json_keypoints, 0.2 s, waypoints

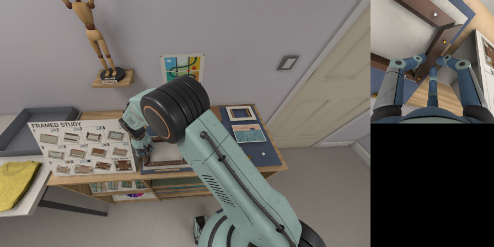R 397 394 52, 0 0 -100, 0 100 0, 20, tips 0 -22 147, 13 10 145, -13 10 145. Base. Camera 44 205 737, 60 -4 -80, -7 -100 0
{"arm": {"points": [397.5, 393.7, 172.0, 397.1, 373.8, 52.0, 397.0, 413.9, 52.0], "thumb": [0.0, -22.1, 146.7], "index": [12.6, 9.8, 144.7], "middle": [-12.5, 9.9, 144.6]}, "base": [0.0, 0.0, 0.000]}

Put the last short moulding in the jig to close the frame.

{"arm": {"points": [400.3, 385.7, 171.1, 399.4, 373.0, 51.1, 399.7, 397.5, 51.0], "thumb": [0.0, -15.4, 144.4], "index": [11.7, 5.9, 143.6], "middle": [-11.1, 6.7, 143.3]}, "base": [0.1, -0.3, 0.000]}
